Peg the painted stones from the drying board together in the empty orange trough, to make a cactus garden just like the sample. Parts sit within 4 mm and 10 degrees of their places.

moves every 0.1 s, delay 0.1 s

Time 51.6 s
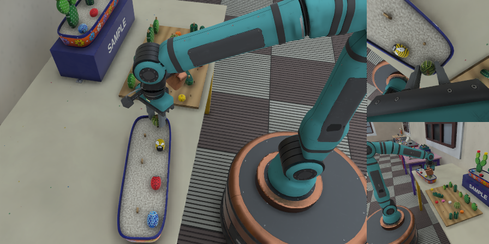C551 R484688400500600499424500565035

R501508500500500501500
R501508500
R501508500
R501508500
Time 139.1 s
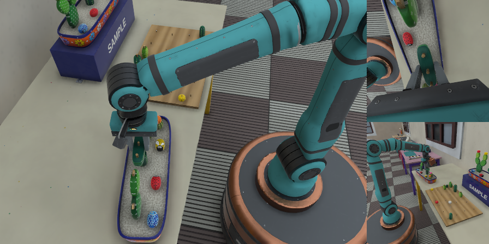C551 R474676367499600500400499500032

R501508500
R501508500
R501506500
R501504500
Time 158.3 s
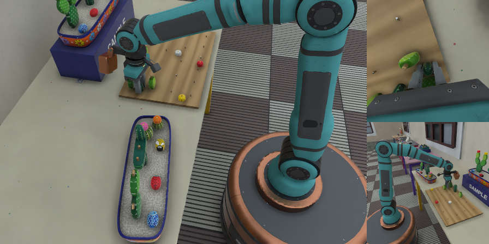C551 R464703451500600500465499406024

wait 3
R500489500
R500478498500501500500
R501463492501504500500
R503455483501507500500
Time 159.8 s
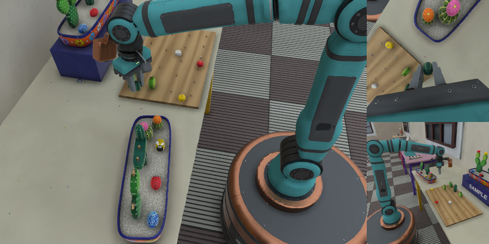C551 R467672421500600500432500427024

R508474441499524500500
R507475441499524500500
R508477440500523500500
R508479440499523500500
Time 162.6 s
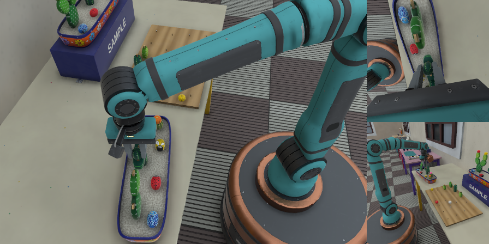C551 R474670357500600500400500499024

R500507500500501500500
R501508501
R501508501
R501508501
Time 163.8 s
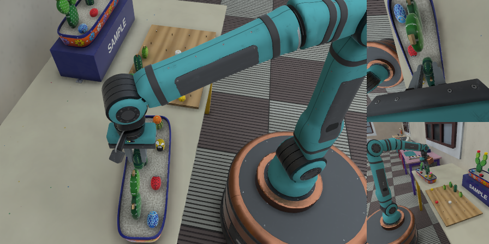C551 R474675357500600500400500500025

hold
hold
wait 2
R501489501
R501478502
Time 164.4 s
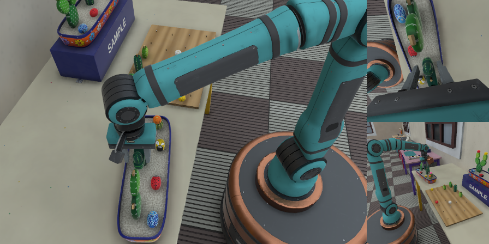C551 R474674357500600500400500500045

R500467507
R499464515
R497469532
R495479548
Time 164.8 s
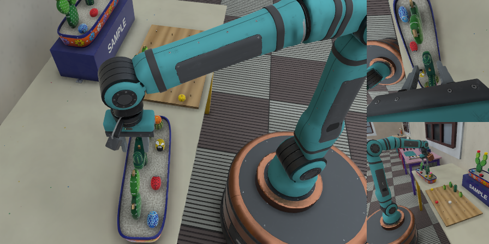C551 R474664360500600500400500500045

R494491560500501500500
R493499564
R493503566
R492505566
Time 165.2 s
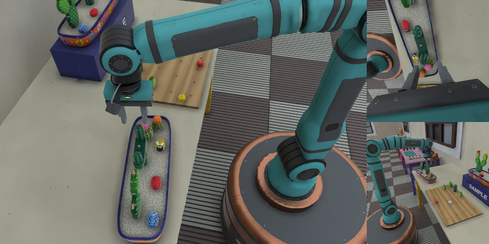C551 R471661385500600499400500501045

R493506566
R493507566
R493506566
R492506566
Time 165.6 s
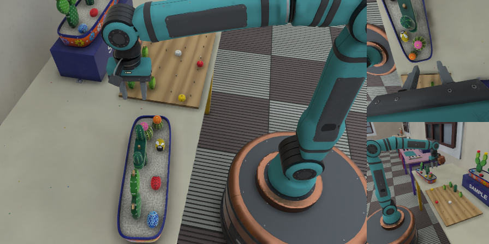C551 R468663408500600499400500501045

R492506566
R492507566501501500500
R493507566
R492507566
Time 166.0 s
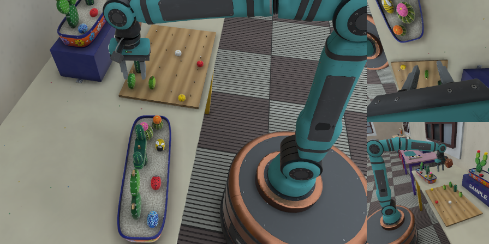C551 R465666432500600499400500502045

R492506565
R492507565
R493508565
R493511564
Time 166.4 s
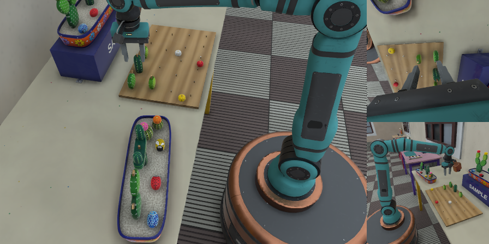C551 R463668453500600499400500502045

R493516559
R494522551
R496524535
R498522519
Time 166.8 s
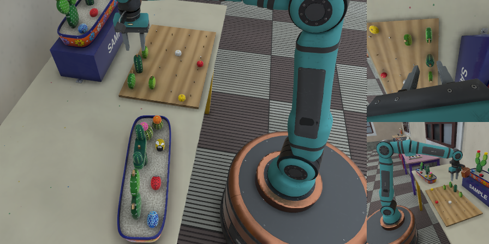C551 R460676476500600499400500502045

R500515507
R500509501
hold
hold
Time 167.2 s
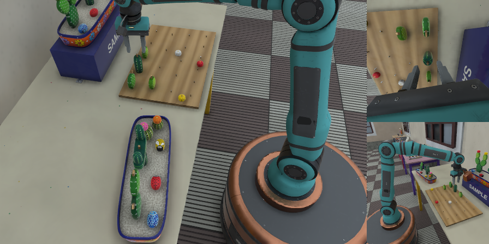C551 R460680478500600500400500502045

hold
hold
hold
R501499498
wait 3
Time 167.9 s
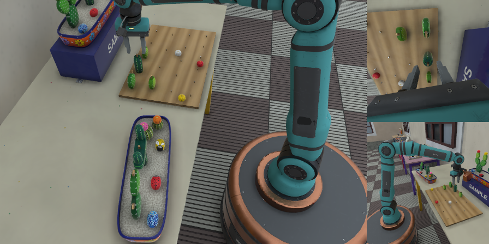C551 R460681477500600500400500502045

R500514498
R500529498499501501500
R500540498
R501538499
R501528499
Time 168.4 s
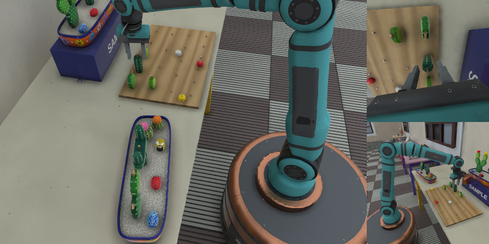C551 R460689477500600499400500503045

R501518499
R501507499501500500500
hold
R501499499
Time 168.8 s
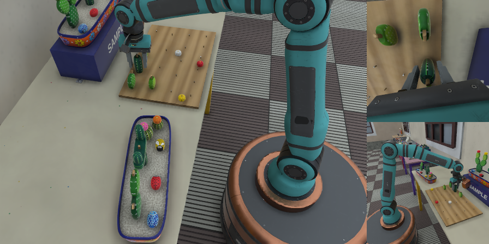C551 R460698477500600499400500503045

hold
hold
R501499499500500500460
R501499499500500500460
R501499499500500500460
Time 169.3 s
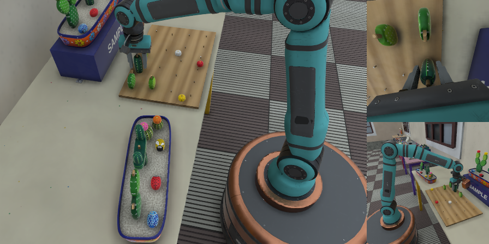C551 R460698477500600500400500503031

R500498500500500500490
R500498499500500500490
R501498499500500500490
R501498499
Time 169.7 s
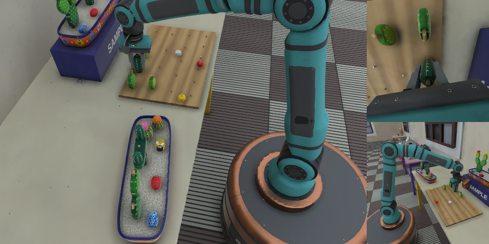C551 R460698477500600499400500503031

hold
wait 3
R501489499
R501478499
R501462497
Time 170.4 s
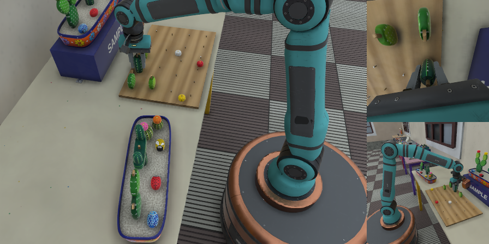C551 R460696477500600499400500503031

R501450494
R502442488
R503440482
R504442474
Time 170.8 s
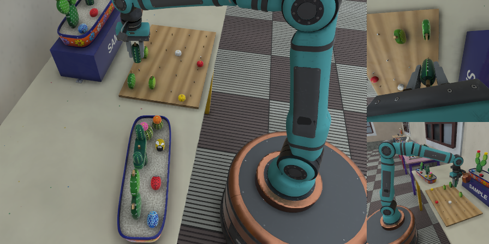C551 R460679474500600500400500503031

R505446466
R506451459
R507457453500499500500
R508462449
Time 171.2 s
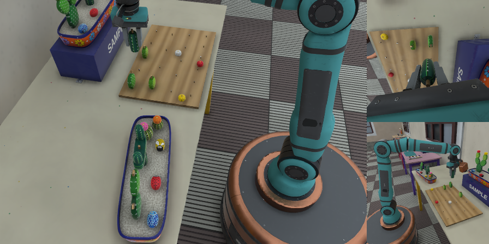C551 R461662464500600500400500503031

R508467445
R509472443
R509476441
R509480440499500500500
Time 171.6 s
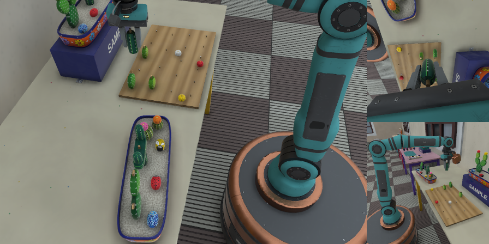C551 R464649442500600500400500502031

R509483439
R509486438
R509488438499499500500
R509490437
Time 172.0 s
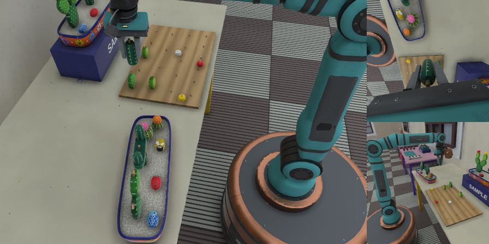C551 R467643420500600500400500502031

R509492437
R509496437
R509500438
R509507438
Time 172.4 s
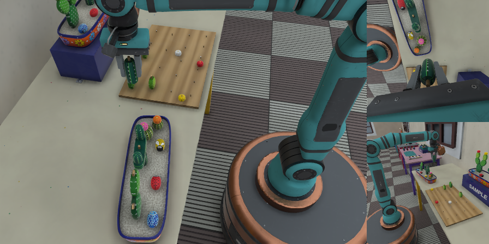C551 R470640397500600500400500501031

R510513439
R509524444
R507533451
R506542463
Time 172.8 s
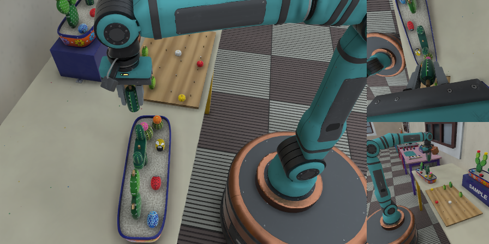C551 R473646375500600500400500501031

R504545475
R503538488
R501528496
R501516499
